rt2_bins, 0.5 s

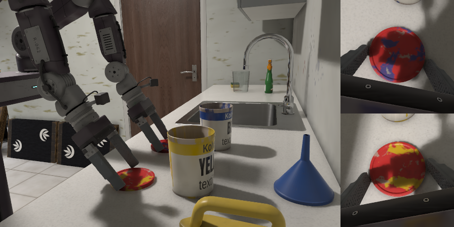R 528 -43 21, 56 12 -82, 21 -98 0, 110. L 528 198 22, 50 9 -86, 18 -98 0, 110. Camera 849 -575 301, -34 91 -22, 94 34 -4

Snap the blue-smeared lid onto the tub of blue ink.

0 141 131 126 128 128 128 0 141 130 125 128 128 128 0
